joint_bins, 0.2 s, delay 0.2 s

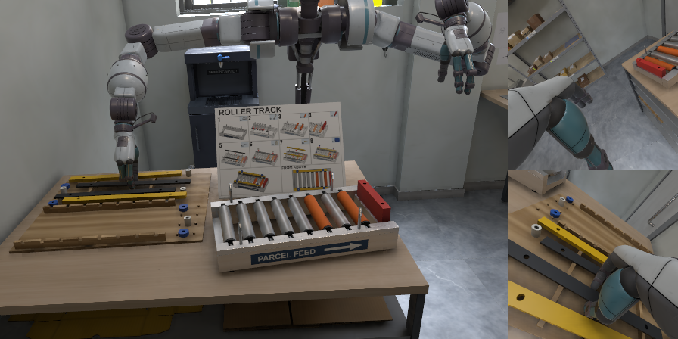R joints 121 104 -126 105 74 -35 11, 479 -674 883, -7 0 -100, 100 -5 -7, 15, tips 21 33 153, 23 83 155, 9 54 93. L joints 37 69 5 135 66 -94 40, 524 378 1180, 0 0 -100, -100 0 0, 119, tips 21 14 152, 30 -130 154, 6 -130 154. Torso joints 511. Base. Camera 1812 -271 1512, -91 1 -42, 4 100 -5

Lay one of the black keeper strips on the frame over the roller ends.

128 128 128 128 128 128 128 20 128 131 128 129 126 128 128 128 128 128 128 128 128 128 128 128 255 128 128 128 128 128 128 128 128 128 128 128 128 128
